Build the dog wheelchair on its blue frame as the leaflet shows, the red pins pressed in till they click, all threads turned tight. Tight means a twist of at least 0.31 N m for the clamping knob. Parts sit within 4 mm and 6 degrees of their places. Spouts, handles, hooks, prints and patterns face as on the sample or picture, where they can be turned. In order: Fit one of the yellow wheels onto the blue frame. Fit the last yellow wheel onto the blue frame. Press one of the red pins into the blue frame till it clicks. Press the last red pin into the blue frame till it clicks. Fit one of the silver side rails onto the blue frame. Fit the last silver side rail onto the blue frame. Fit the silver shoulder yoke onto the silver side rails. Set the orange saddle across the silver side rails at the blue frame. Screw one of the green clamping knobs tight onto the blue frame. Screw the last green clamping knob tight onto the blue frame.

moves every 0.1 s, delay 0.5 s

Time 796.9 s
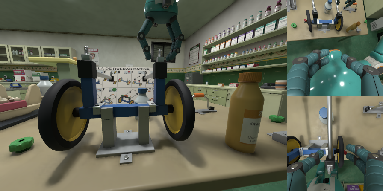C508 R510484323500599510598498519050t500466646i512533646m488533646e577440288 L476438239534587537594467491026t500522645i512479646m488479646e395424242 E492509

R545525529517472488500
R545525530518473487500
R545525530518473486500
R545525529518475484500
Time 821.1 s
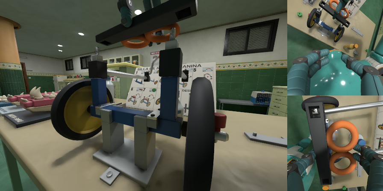C508 R496476303502600501550498586082t500448645i512548647m488548646e568436287 L476438239533587537594467491026t500522645i512479646m488479646e395424241 E492509

R501500501500501501500
R502502502500501502500
R502504503500502502500
R502505503500502502500
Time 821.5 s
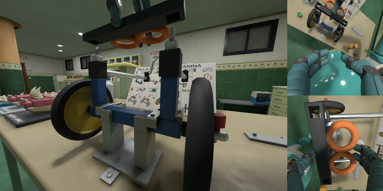C508 R493477302502600501545498590082t500448645i512548647m488548646e563435287 L476438239534587537594467491026t500522645i512479646m488479646e395424241 E492509

R501504501
R500505500
R500508500
R500510500
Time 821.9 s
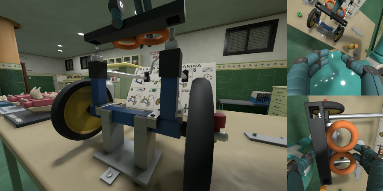C508 R493478303500600501546499589082t500448645i512548647m488548646e565436287 L476438239534587537594467491026t500522645i512479646m488479646e395424241 E492509

R500509500
R500507500
R500504500
hold
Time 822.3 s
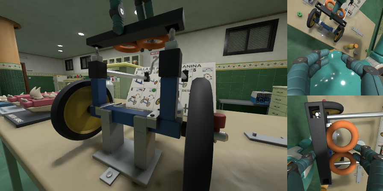C508 R493480303498600501547500588082t500448645i512548647m488548646e566437288 L476438239534587537594467491026t500522645i512479646m488479646e395424241 E492509

hold
R500501500
R500502499500499499500
R500503499
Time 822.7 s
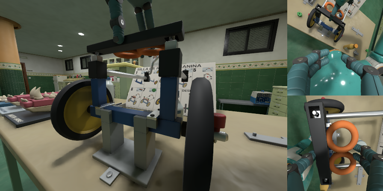C508 R493484303498600501547500588082t500448645i512548647m488548646e567439289 L476438239534587537594467491026t500522645i512479646m488479646e395424241 E492509

hold
R500502500
R500503500
R500503500
R500503500
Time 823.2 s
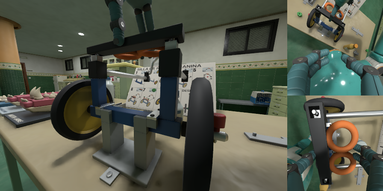C508 R493484303499600501546500589082t500448645i512548647m488548646e566439289 L476438239534587537594467491026t500522645i512479646m488479646e395424241 E492509

hold
hold
hold
R500504500
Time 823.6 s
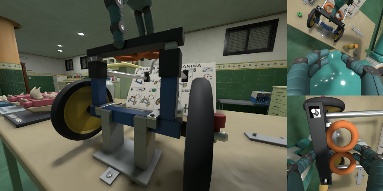C508 R493485303499600501546499589082t500448645i512548647m488548646e566439289 L476438239534587537594467491026t500522645i512479646m488479646e395424241 E492509

R500508500
hold
hold
hold
Rt500526497i500479498m500479498 L498505505499498500500t500505500i500495500m500495500
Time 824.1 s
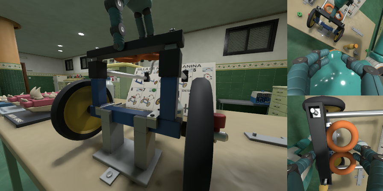C508 R493486303499600501546500589082t500448645i512548647m488548646e567440289 L476438239534587537594467491026t500522645i512479646m488479646e395424241 E492509

Rt500509500i500493500m500493500 L495511511497495499500t500514500i500486500m500486500
Rt500499500i500501500m500501500 L490521521494490498500t500517500i500482500m500482500
Rt500498500i500502500m500502500 L486529530491486498500i500486500m500486500
Rt500498500i500503500m500503500 L483536537489483498500t500507500
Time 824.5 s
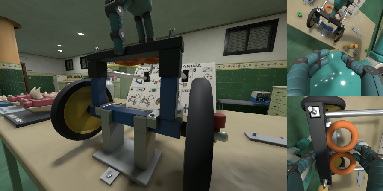C508 R493488303499600501546500589082t500448645i512548647m488548646e567441290 L476438239534587537594467491026t500522645i512479646m488479646e395424241 E492509

Rt500497500i500504500m500504500 L482540541489481498500
R500496500t500492500i500510500m500510500 L481541542489480498500
R500491500t500494500 L481541541490479498500
R500483500t500497500i500506500m500505500 L481541540490479499500
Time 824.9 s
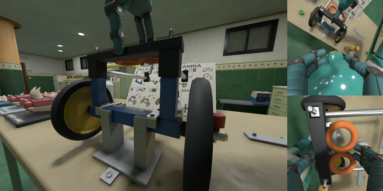C508 R493488303499600501546500589085t500446645i512548647m488549646e567441290 L474443244532588536594466500048t500533645i512468646m488468646e391428242 E492509

R501477499 L482541540490479500500e491519502
R506474497t500501500 L482542541491479500500
R515477494 L482542540492479500500
R530486489e528492491 L483542539492479501500
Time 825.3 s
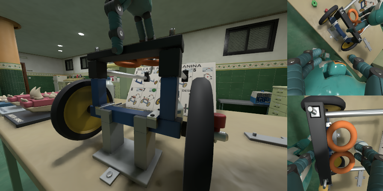C508 R493488303499600501546500589094t500442645i512554647m488554647e567440290 L466460261526592528588465531062t500540645i512461646m488461646e384440243 E492509

R544495484e543496488 L483543539492479501500
R552502480e553502485 L483544539492479502500
R553508479 L483543538493478502500
R549521481 L483545538493478502500
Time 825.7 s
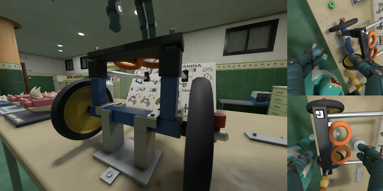C508 R494478303499600501546499589102t500440645i512559647m488559647e567437288 L458478278519596521573472562062t500540645i512461646m488461646e380449245 E492509

R542529483 L483544538494478503500
R530528488 L483544538494478503500
R518522493 L483543537494479503500
R508512497 L484540534495481504500
